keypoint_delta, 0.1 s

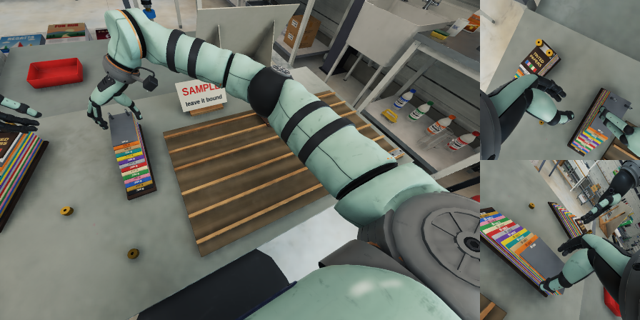R -273 341 326, -1 100 2, -89 0 -46, 67, tips 14 -1 105, 18 79 106, 3 79 106. L -391 281 254, 69 69 21, 69 -72 5, 30, tips 13 -18 104, 20 -60 106, 5 -61 105. Base. Head -26 46. Camera 429, 8 84 54, 100 -9 0

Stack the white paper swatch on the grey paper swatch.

R540494518505500501497500498t500500500i500500499m500500499 L500500500504497501497503500t500501500i500500500m500500500 B500500500
